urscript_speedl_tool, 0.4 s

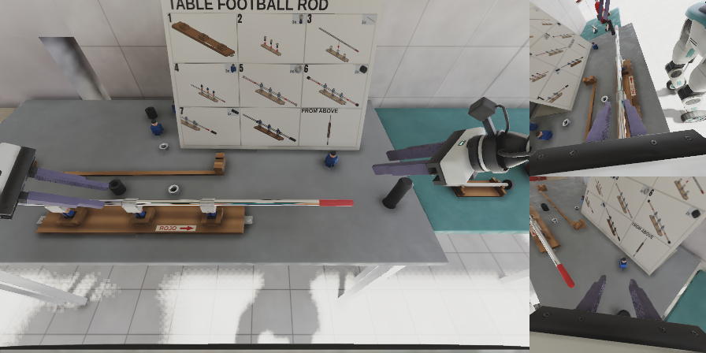R 289 410 364, -48 71 51, 73 1 68, 54. L -364 425 280, 73 65 21, 7 23 -97, 30. Base. Head 0 52. Camera 1351, 0 79 62, 100 0 0

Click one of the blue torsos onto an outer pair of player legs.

speedl(in_tool([0.064, 0.044, 0.203, 0.21, 0.01, -0.22]), a=5) # right
rq_move(147) # right
speedl(in_tool([0.066, -0.041, -0.018, 0.34, -0.32, -0.48]), a=5) # left
rq_move(194) # left
set_base([0.000, 0.000, 0.000])
set_head([0.00, 0.00])
